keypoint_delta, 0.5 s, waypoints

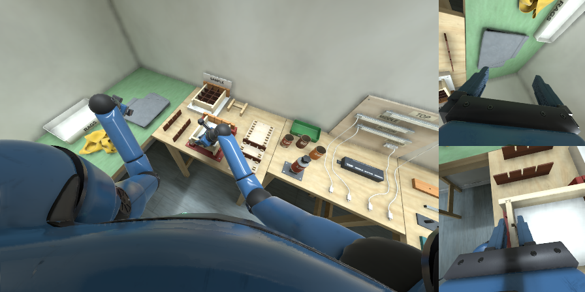R -113 690 456, -57 76 30, 47 0 88, 25. L -485 510 532, -36 67 65, -83 -55 11, 94. Base. Camera 771, 0 85 52, 100 0 0

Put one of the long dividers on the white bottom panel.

R508461498503503504504501503 L516521524534529503514494494 B500500500
